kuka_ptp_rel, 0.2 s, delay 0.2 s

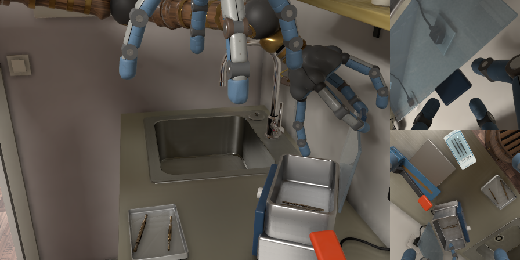R joints -46 104 74 112 71 99 21, 596 -324 510, 0 0 -100, 0 100 0, 195, tips 0 -110 179, 109 0 179, 0 109 179, -109 0 179. L joints 15 77 -83 76 -134 51 130, 949 -133 328, 66 -38 -64, 50 87 0, 73, tips 0 45 180, 138 0 162, 0 -47 180, -45 0 179. Torso joints 530. Camera 473 -830 649, 17 89 -41, 98 -19 0

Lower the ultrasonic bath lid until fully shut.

L: GRIP(47.7)
L: SET_thumb({thumb_x 0.0, thumb_y -4.1, thumb_z -0.9})
L: SET_middle({middle_x 0.0, middle_y 5.1, middle_z -0.4})
